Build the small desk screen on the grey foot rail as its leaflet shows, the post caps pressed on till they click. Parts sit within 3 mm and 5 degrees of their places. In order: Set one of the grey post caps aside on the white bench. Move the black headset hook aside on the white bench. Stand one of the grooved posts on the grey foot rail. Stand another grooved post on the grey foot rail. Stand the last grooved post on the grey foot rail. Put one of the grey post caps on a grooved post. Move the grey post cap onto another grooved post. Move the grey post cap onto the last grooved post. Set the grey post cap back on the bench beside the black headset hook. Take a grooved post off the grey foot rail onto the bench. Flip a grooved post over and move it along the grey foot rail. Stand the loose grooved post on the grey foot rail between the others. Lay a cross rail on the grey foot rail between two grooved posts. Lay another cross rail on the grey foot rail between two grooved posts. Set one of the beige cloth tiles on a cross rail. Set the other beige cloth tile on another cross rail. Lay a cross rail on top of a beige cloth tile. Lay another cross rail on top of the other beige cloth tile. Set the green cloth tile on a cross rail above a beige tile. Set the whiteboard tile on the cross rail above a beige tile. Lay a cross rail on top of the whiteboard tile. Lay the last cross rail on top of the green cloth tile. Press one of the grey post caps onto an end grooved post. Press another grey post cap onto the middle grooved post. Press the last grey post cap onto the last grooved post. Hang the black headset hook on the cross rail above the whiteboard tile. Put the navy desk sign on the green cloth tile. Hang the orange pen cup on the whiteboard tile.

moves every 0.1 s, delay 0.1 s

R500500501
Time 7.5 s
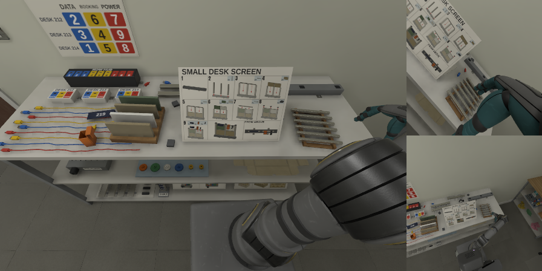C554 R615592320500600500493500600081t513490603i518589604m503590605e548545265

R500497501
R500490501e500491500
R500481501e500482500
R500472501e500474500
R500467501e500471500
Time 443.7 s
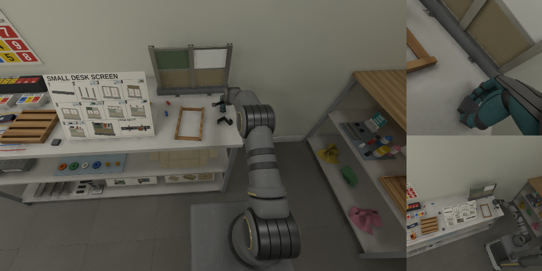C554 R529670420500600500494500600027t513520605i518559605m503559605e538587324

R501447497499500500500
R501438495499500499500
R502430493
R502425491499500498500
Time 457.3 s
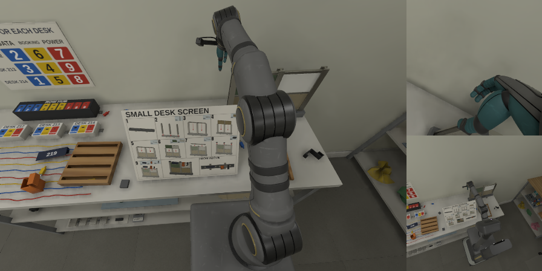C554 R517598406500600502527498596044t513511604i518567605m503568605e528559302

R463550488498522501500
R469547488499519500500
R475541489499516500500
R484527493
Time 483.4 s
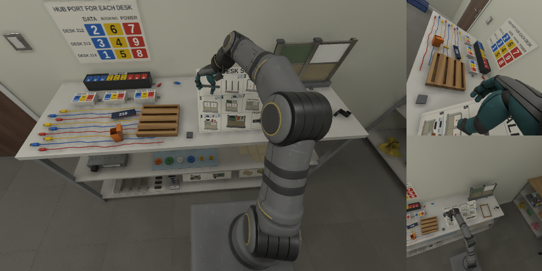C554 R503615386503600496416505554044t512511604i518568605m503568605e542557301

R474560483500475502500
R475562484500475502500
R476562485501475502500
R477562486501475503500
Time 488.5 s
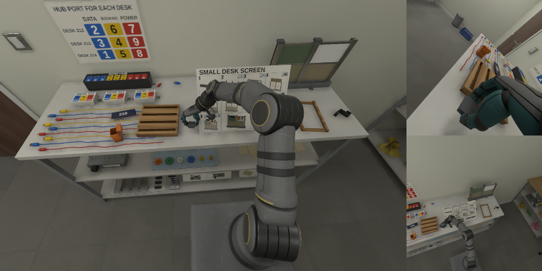C554 R491649379502600498401502516027t513519604i518559605m504559605e543568313

R528451517499525497500
R529452518500525497500
R532455518500525497500
R533456519500526497500
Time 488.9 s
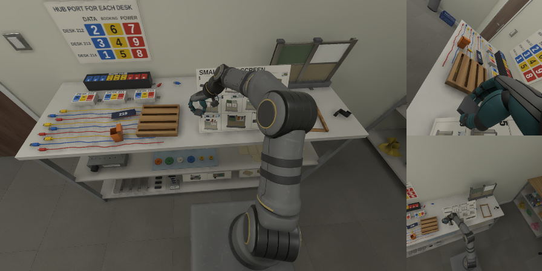C554 R500634384504600496409505542027t513519604i518559605m504559605e543561306

R534458519501526497500
R535459520501526497500
R536461520502525497500
R536462520502525497500
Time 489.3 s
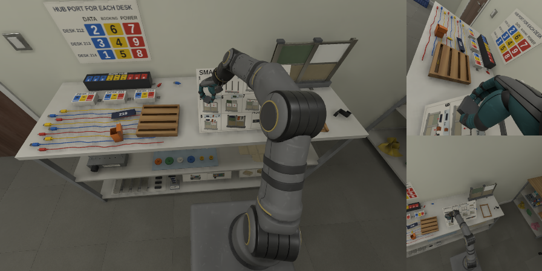C554 R509623389506600496422507563027t513519604i518559605m504559605e542558303

R537464520502526498500
R537464520502526498500
R537465520502526498500
R537466520502525497500
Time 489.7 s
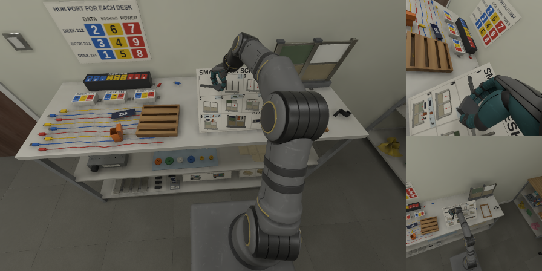C554 R521610396507600496445507583027t513519604i518559605m504559605e542556300

R537467520502526497500
R537467520501526498500
R536467520501526498500
R535468520501525498500
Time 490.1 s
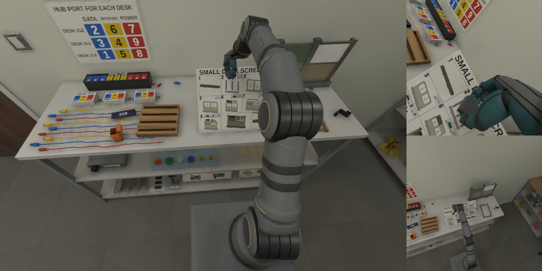C554 R532600403508600495470507595027t513519604i518559605m504559605e541558303

R531472517501522498500
R525476514501518498500t501508498m499497499
R517484509501512498500
R509491505501507499500
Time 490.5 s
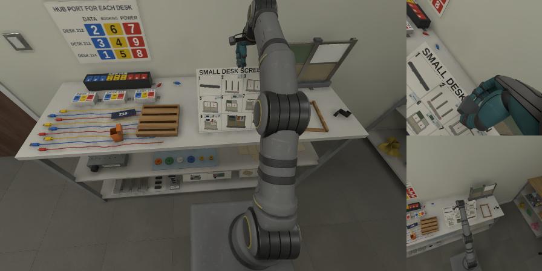C554 R540593407509599494489507599027t513519604i518559605m503559605e541562307

hold
hold
hold
hold
B501499500
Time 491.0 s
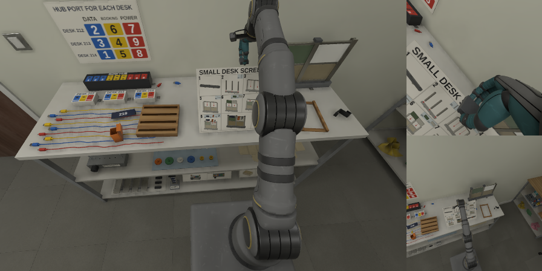C554 R542592408509599494494506600027t513519604i518559605m503559605e540564309

B502495500
B504488500
B507481500
B510474500
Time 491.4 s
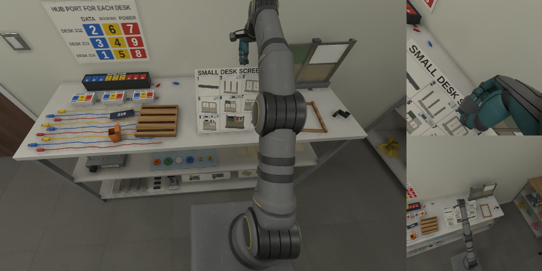C554 R542591408509599494494506600027t513519604i518559605m503559605e541564310

B512468500
B514462501
B516457501
B519451500
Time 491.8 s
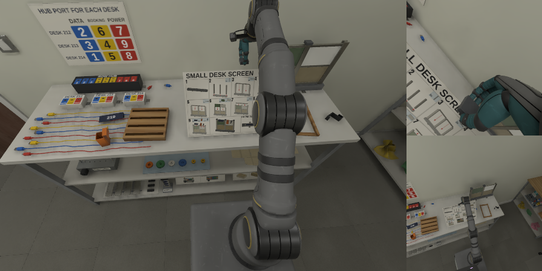C554 R542591408509599494494506600027t513519604i518559605m503559605e541564309

B520446500
B522442501
B523439501
B525436500
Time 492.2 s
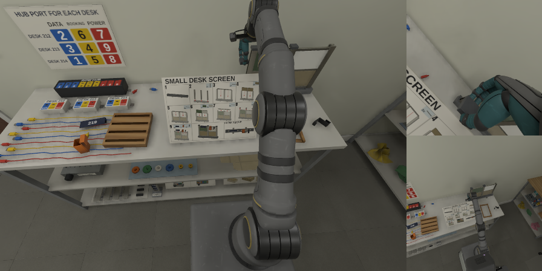C554 R542591408509599494494506600027t513519604i518559605m503559605e541564309

B526433500
B526430501
B527429501
B527428501
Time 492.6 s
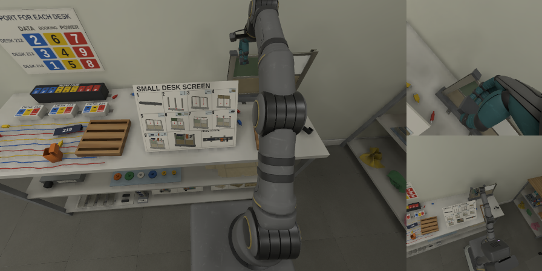C554 R542592408509599494494506600027t513519604i518559605m503559605e537564307

B527428501
B527429501
B527430500
Rt499508499 B526431500
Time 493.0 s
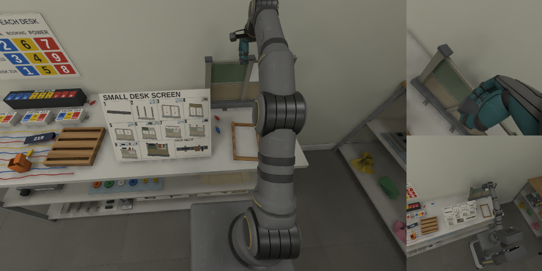C554 R542592408509599494494506600027t513519604i518559605m503559605e540564309

B525434501
B524437501
B522441500
B521445500
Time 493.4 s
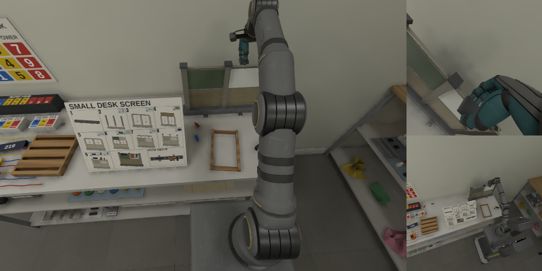C554 R541592408509599494493506600027t512519604i518559605m503559605e540564309

B519449501
B517454501
B515460500
B513466500
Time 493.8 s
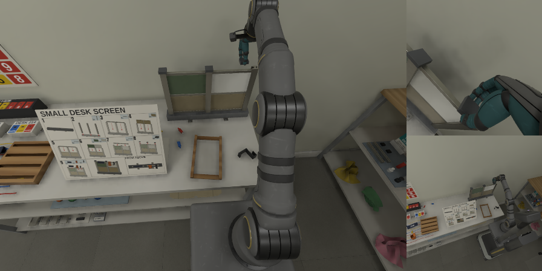C554 R541592408509599494493506600027t512519604i518559605m503559605e538564308

B511471500
B508478500
B506485500
B503492500
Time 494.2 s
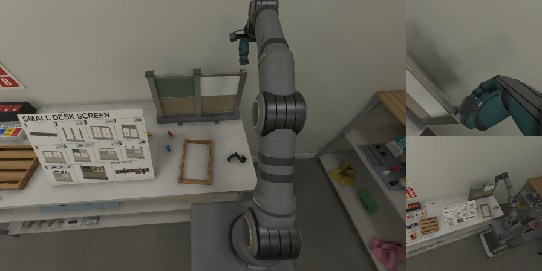C554 R541592408509599494493506600027t512519604i518559605m503559605e540564309

hold
hold
hold
hold
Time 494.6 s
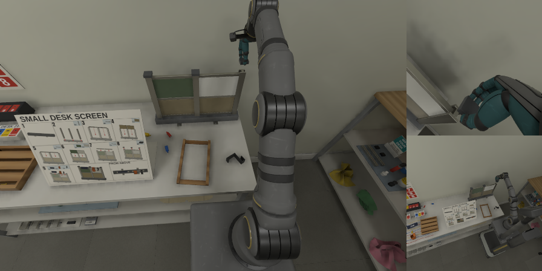C554 R542592408509599494494506600027t512519604i518559605m503559605e540564309

Rt501508498m501497499
hold
hold
R499506501497500496500
R498512502495500492500
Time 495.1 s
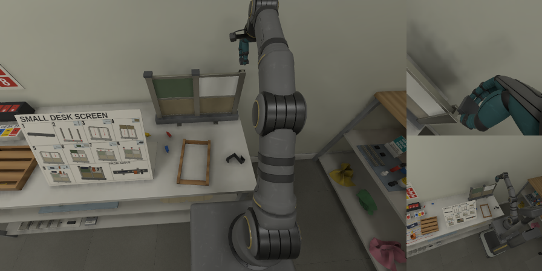C554 R542592408510599494494507600027t513519604i518559605m504559605e540564310

R496517502493501488500
R496518502492501487500
R497515502494501490500
R499512501
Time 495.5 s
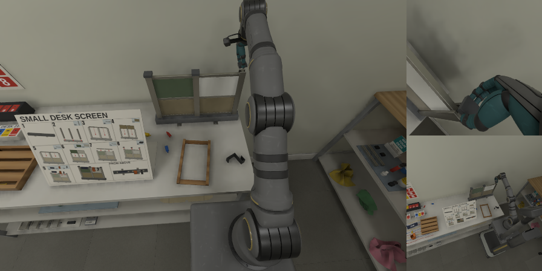C554 R541597408522597486496515599027t513519604i518559605m504559605e537569314

R500509500498500497500
R501507499
R503504498
R504502497
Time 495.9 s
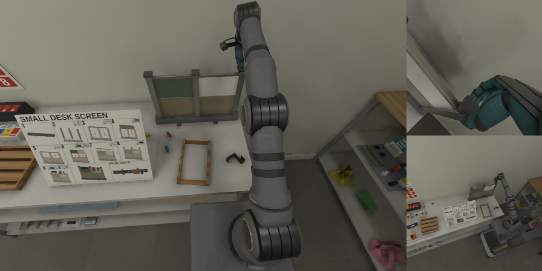C554 R541600408524596484496517598027t513519604i518559605m504559605e536569314

R505501497501500502500
R505500496502500504500
R505500497504500507500
R505501497506500509500
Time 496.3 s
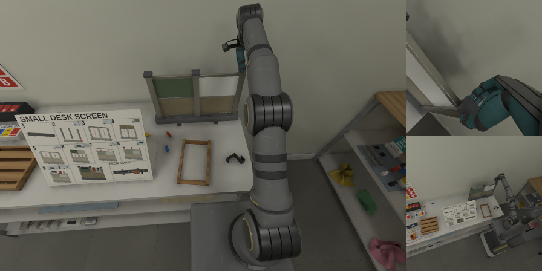C554 R542600407521597486496515599027t513519604i518559605m504559605e537566311

R504501497507500510500t502508499
R504501497507500511500
R504501497507500511500
R504501498506500511500
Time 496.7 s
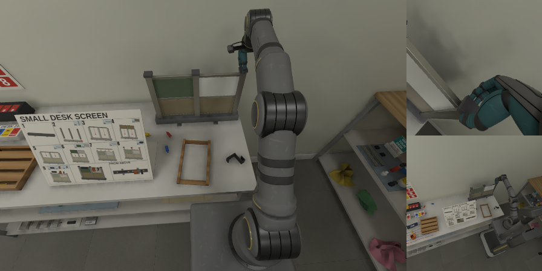C554 R543600407512599492494508599027t514519604i518559605m504559605e539562307

R504502498505500509500
R503503499504500507500
hold
hold
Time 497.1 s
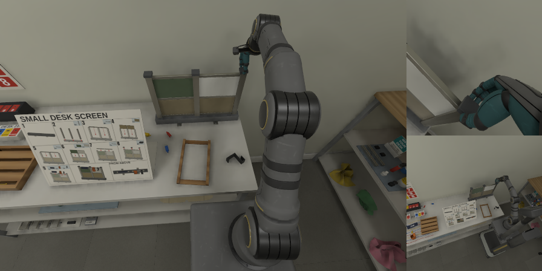C554 R543601407502600498494502600027t514519605i518559605m504559605e542559303

hold
R501501500500500501500
hold
hold
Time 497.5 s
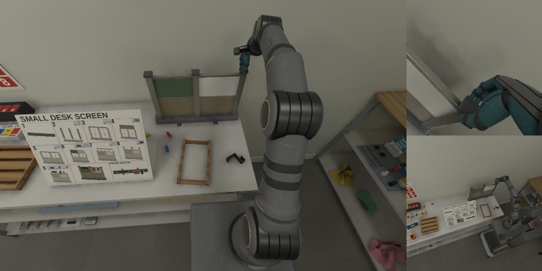C554 R543601406501600499494501600027t514519605i518559605m504559605e542558303

R499502501500500505500t500510498i500495499
R498502501499499509500t500515496i499491498m500495499
R498502502499499512500t500516496
R499502502499498512500i499490498
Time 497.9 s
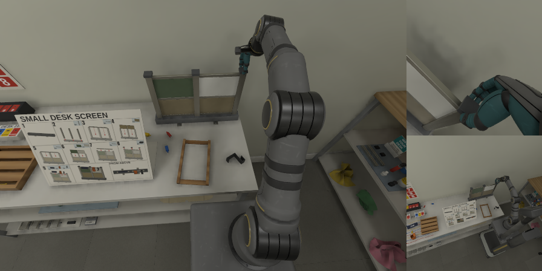C554 R543601407494600498493501600026t513520604i517559605m504559605e544559304

R499504502m500494499
R500506501500499505500
hold
hold
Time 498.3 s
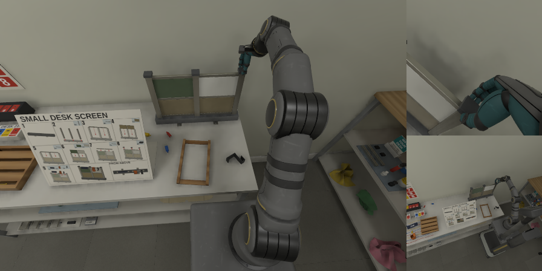C554 R542602407487599498492501600026t513520604i517558605m503558605e546559304

R501500500
R500497500
R500494500
R500491500
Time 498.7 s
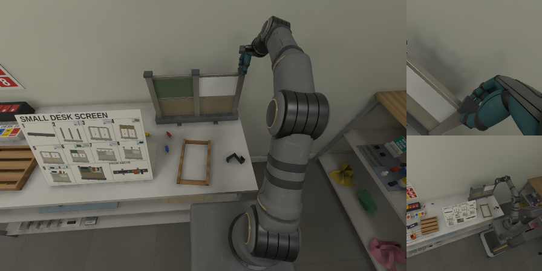C554 R542601407487599498492501600026t513520604i517558605m503558605e546559304

R500491502
R500493503
R500496504
hold
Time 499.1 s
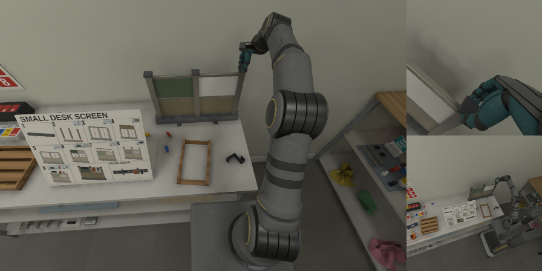C554 R542600408487599498492501600026t513520604i517558605m503558605e546560305

hold
R501499500
R501499500
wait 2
R500501498
R500503496
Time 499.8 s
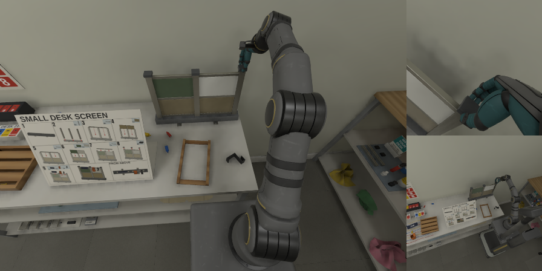C554 R542599408487599498492501600026t513520604i517558605m503558605e546560305

R500506496
R501507497
R501506498500499500500
hold
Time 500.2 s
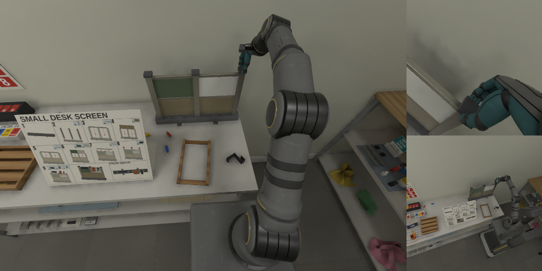C554 R542601407487599498492501600026t513520604i517558605m503558605e546559304

hold
R500500500
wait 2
R500501500t500508498i500495499m500497499
Rt501500500i500499500m500499500
Rt500499500i500501500m500501500
Rt500499500i500502500m500502500
